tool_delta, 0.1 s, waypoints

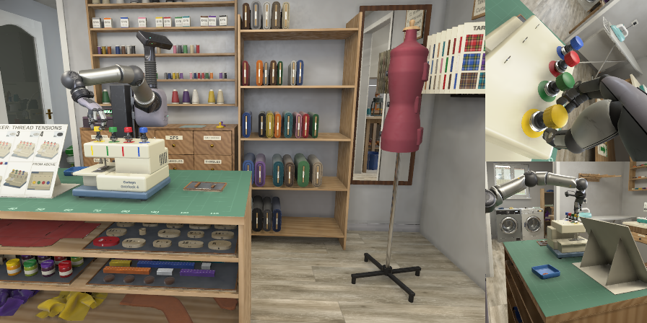R -559 126 1230, 0 100 -1, 92 0 -39, 32, tips 12 17 104, 20 61 105, 5 62 105, -8 34 56. Base. Camera 388, 0 21 98, 100 0 0

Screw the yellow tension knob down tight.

R501500502500500464493t500503500i500496500m500496500r500500499 B500500500
